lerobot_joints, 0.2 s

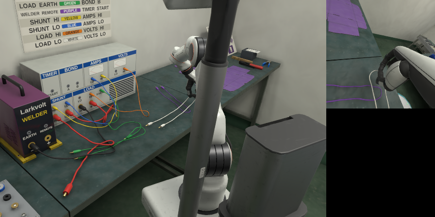R joints 20 31 84 -63 78 86, 622 -342 60, 6 -2 -100, -33 -95 0, 0, tips 25 59 155, 28 75 157, 9 64 89, -15 61 79, -31 60 72. Torso joints 410. Base. Camera -440 486 717, 75 -44 -49, -47 -88 8
{"j1.pos": 19.8, "j2.pos": 31.2, "j3.pos": 84.4, "j4.pos": -62.9, "j5.pos": 78.4, "j6.pos": 85.9, "grip.pos": 0, "thumb_x.pos": 25.1, "thumb_y.pos": 58.8, "thumb_z.pos": 155.1, "index_x.pos": 28.2, "index_y.pos": 74.8, "index_z.pos": 156.9, "middle_x.pos": 9.2, "middle_y.pos": 64.2, "middle_z.pos": 88.6, "ring_x.pos": -14.7, "ring_y.pos": 61.2, "ring_z.pos": 79.3, "little_x.pos": -31.3, "little_y.pos": 59.7, "little_z.pos": 72.2, "t1.pos": 409.7, "forward.pos": 0.0, "left.pos": 0.0, "turn_left.pos": 0.0}

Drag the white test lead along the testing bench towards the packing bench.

{"j1.pos": 21.9, "j2.pos": 35.9, "j3.pos": 80.8, "j4.pos": -62.9, "j5.pos": 75.3, "j6.pos": 86.8, "grip.pos": 0, "thumb_x.pos": 26.8, "thumb_y.pos": 74.3, "thumb_z.pos": 146.2, "index_x.pos": 29.4, "index_y.pos": 60.2, "index_z.pos": 148.0, "middle_x.pos": 9.2, "middle_y.pos": 64.3, "middle_z.pos": 88.5, "ring_x.pos": -15.0, "ring_y.pos": 61.7, "ring_z.pos": 79.0, "little_x.pos": -30.3, "little_y.pos": 59.0, "little_z.pos": 72.4, "t1.pos": 409.7, "forward.pos": 0.1, "left.pos": 0.0, "turn_left.pos": 0.0}
